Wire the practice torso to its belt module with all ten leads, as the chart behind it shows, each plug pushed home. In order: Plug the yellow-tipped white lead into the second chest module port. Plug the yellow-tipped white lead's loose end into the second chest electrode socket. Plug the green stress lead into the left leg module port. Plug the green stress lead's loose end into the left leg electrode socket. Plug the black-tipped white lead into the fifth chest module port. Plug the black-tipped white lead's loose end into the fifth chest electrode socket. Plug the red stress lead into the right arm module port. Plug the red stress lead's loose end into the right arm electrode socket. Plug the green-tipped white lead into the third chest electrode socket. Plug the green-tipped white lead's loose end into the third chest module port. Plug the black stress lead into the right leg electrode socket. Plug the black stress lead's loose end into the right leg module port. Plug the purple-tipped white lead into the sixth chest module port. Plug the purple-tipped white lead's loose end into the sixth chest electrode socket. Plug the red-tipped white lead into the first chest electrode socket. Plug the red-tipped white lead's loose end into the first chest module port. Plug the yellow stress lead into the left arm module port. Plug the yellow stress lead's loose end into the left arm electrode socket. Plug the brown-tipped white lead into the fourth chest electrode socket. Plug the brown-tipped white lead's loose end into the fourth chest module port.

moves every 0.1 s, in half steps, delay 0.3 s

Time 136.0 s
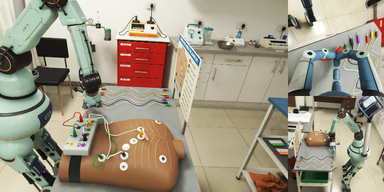C530 R436646471486587548571475566001t500491632i507503630m494506633e420508446

R502480499m508493494
R508458497497498499500
R519442493492494495500
R533436489486488492500
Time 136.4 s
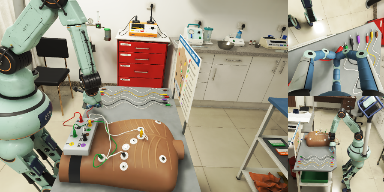C530 R436645471486587548571475566001t500491632i507503630m494506633e420508446

R551432480481484488500
R567432475474480485500t500507496i495498497m509492492
R578440470471476483500t500508495i494497496m510491491
R584446469467474481500t500508494i492497495m511491490
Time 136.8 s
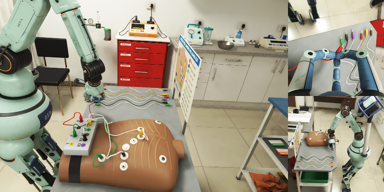C530 R442632469488591540566477572001t500491632i507503630m494506633e410500449

R588454467466472479500t500508494
R588460467463470478500
R587466465462470476500
R585472466462470476500
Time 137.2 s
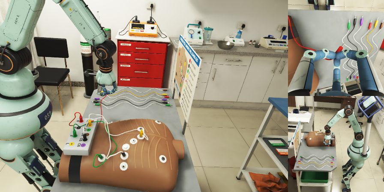C530 R459619462496598517549487586000t500491633i507503630m494506633e402495453

R585476466462470476500
R587480465464472475500
R588484464465472477500
R590486463463470478500
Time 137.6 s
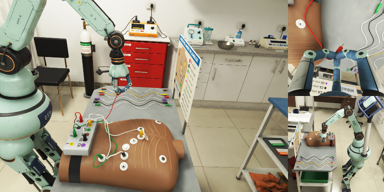C530 R479612453511599490527506596000t500491633i507503630m494506633e403496456

R592490459463470478500
R594494458466474479500
R595498456471476480500
R589504454475478482500
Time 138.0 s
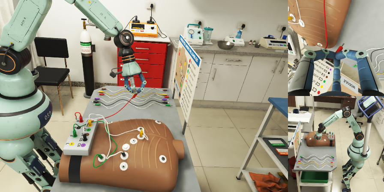C530 R499607445531590470509529595000t500492633i507503630m494506633e409499458

R578512454480484487500
R564522456488490491500
R544534461
R522542467
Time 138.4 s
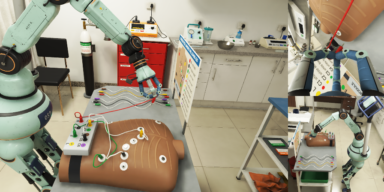C530 R520607435548577459498547588000t500492633i507503630m494506633e418506457

R505538478499500498500
R496530486t500506496i496498497m508492493
R494518494
hold
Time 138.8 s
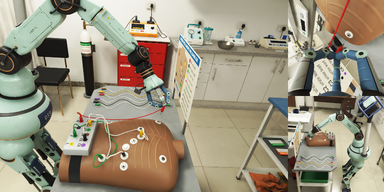C530 R528613427552575458497551586000t500492633i507503630m494506633e426514455

hold
hold
hold
hold
R499502498
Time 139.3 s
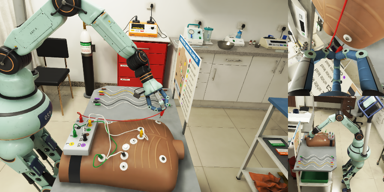C530 R527616426552574458497551586001t500491633i507503630m494506634e427515454

R496504498498500501500
R493508497
R492508495498500501500
R492508495498500501500
R493506497498500501500
R496506498
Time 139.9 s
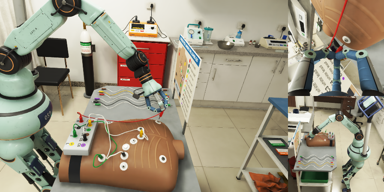C530 R526618425552574457497552585001t500491633i507503630m494506634e427515454

R501506497498500501500
R504506500
R506506501
R504506500
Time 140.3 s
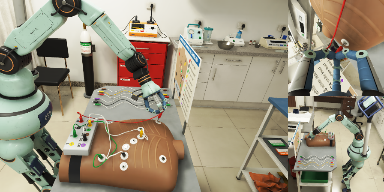C530 R525619425551574456496553585000t500491633i507503630m494506634e427516454

R504504500
R504504500
R503504501
R502504499
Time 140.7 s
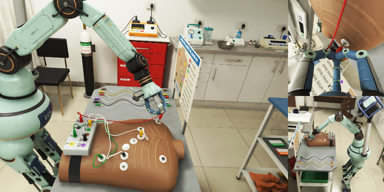C530 R526620424551574456496553585000t500491633i507503630m494506634e428517454

R500504500
R499504498
R496502498
R493504497i495498497m509492492
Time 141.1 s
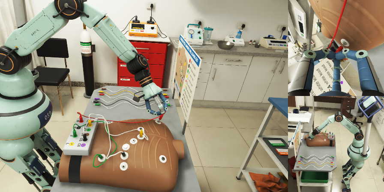C530 R527621425551574456496553585000t500491633i507503630m494506634e429518454

Rt500507495i494498496m510491491
R496504498t500508494i493497495m511491490
Rt500509494
hold
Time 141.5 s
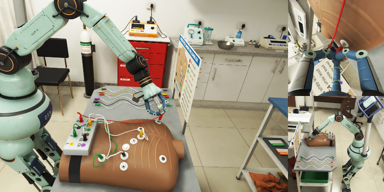C530 R526621424551574456496553585000t500491633i507503630m494506634e429517453

Rm512490490
hold
R498506497
R497510495
R497512495
R497512495
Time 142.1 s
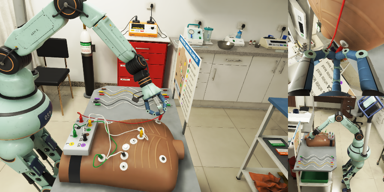C530 R526621424551574456496553585000t500492633i507503630m494506634e429517453

R497516495
R496518493
R496518493501500502500
hold
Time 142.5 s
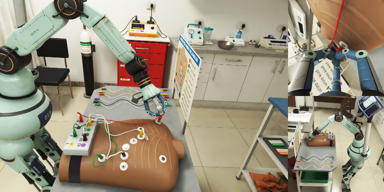C530 R525622424551574456496553585000t500491633i507503630m494506634e429518453

R498512497
hold
hold
R500506500500500500500t500507495i494498496m510492491
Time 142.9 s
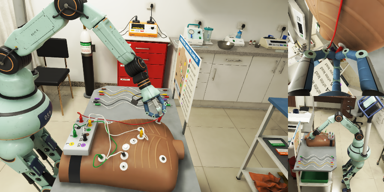C530 R525623423551574456496553585000t500491633i507503630m494506634e429518453

R501500502t500500497i501501499m502497495
R503500501t500491500i508506502m492502498
R501496502t500489501i511507503m488504500
R498482508t500489501i510507503m487505501
R493466516t500495500m493504501
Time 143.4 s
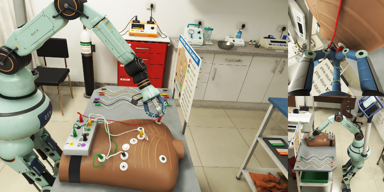C530 R525623424551574456496553585001t500491632i507503630m494506633e429518453

R481458526501498506500m498501500
R465458538506498513500
R448466549508498521500
R434476560511496526500
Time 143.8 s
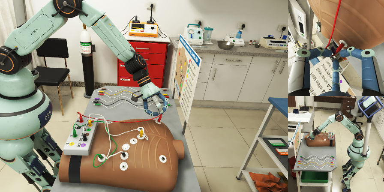C530 R525619425551574456496553585025t500479632i517510632m482510633e427516454

R427488561514496531500
R423498562516496537500
R424506559517496539500
R423512562518494541500
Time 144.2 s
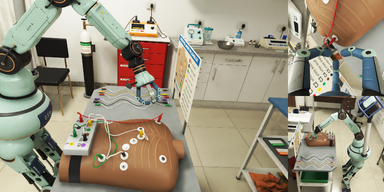C530 R514612436542582461488547587025t500479632i518511632m482510632e419507457

R422516560519494542500
R422518560519496542500
R424522559519496542500
R426528555519494542500
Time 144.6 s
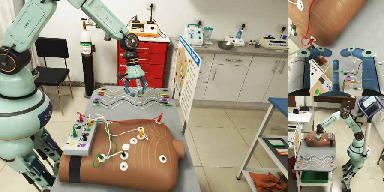C530 R496613449519594473474532591025t500479632i518511632m482510632e414503459

R424532556519494542500
R424536556519496542500
R427540552517496539500
R427548550515496535500
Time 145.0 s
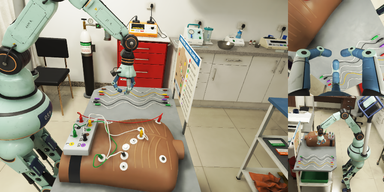C530 R479618462491599486464510593025t500479632i518511632m482510632e415504462

R432552547514496531500
R436556544512498528500
R447556535509498518500
R456554527506498510500
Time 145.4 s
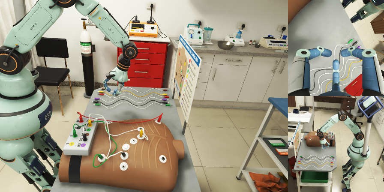C530 R462626475464593497461488591025t500479632i518511632m482510632e421510465

R467550518503500505500
R474546511
R483536506
R490526504
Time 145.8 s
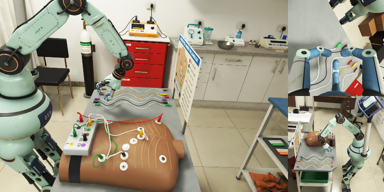C530 R450638483451587502461476589025t500479632i518511632m482510632e427516469

R496514500
hold
R500500500
hold
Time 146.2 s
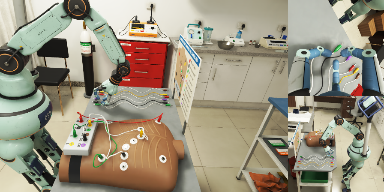C530 R445647485450587503462475589025t500479632i518511632m482510632e429520471

hold
R492508503500494500500
R487516506500490500500
R487520506500490500500
R489522505500492500500
